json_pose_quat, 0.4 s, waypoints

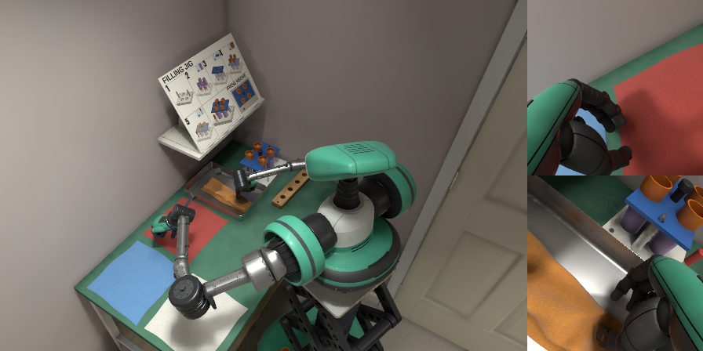R 570 22 29, 12 12 -98, 52 -85 -4, 21, tips 15 22 124, 15 72 125, 6 44 74, -10 40 66, -21 39 60. L 539 385 60, 3 -2 -100, -84 -54 -1, 24, tips 15 -28 124, 24 -66 126, 6 -66 125, -10 -40 66, -21 -39 59. Base. Camera -395 659 1273, 56 -44 -70, -61 -79 1
{"right": {"position": [0.570, 0.022, 0.029], "rotation": [0.043, -0.959, -0.269, -0.075], "gripper": 0.021, "thumb": [0.015, 0.022, 0.124], "index": [0.015, 0.072, 0.125], "middle": [0.006, 0.044, 0.074], "ring": [-0.010, 0.040, 0.066], "little": [-0.021, 0.039, 0.060]}, "left": {"position": [0.539, 0.385, 0.060], "rotation": [0.004, 0.878, -0.479, 0.018], "gripper": 0.024, "thumb": [0.015, -0.028, 0.124], "index": [0.024, -0.066, 0.126], "middle": [0.006, -0.066, 0.125], "ring": [-0.010, -0.040, 0.066], "little": [-0.021, -0.039, 0.059]}, "base": [0.000, 0.000, 0.000]}

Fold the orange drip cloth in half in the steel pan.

{"right": {"position": [0.570, 0.023, 0.065], "rotation": [-0.004, -0.958, -0.274, -0.088], "gripper": 0.022, "thumb": [0.015, 0.021, 0.124], "index": [0.014, 0.071, 0.125], "middle": [0.006, 0.044, 0.075], "little": [-0.022, 0.039, 0.059]}, "left": {"gripper": 0.023}}
